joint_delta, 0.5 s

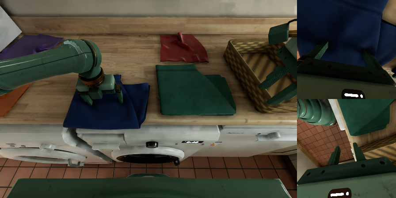R joints 117 75 -88 133 154 -127 22, 334 -308 1089, -1 0 -100, 99 -12 -1, 41. L joints 79 44 -78 120 117 -117 118, 410 169 931, 0 0 -100, 8 -100 0, 110. Torso joints 315. Base. Head 0 56. Camera 146 0 1339, 56 0 -83, 0 -100 0

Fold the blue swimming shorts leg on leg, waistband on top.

R500500500500500500501500 L499512489534497508536499 B500500500
